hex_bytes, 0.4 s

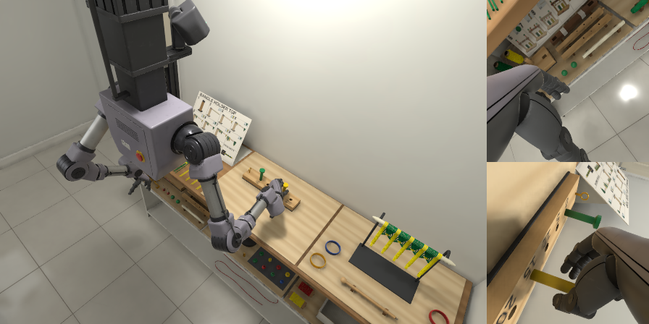R 290 1122 1001, 73 40 56, -61 -2 79, 30, tips 15 23 125, 22 68 125, 5 68 125, -11 41 63, -27 38 57. L -485 1282 1075, -29 92 -26, -62 -39 -68, 96, tips 15 12 123, 26 -105 124, 5 -106 125, -16 -106 122, -40 -102 103. Base. Camera 2012, 5 69 72, 100 -7 0

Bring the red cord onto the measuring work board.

8048007D6800800800AE880180080180181980D80081A8088008008008037F580D800800800800800800000800800800800800800800800800800800800800800800800800800
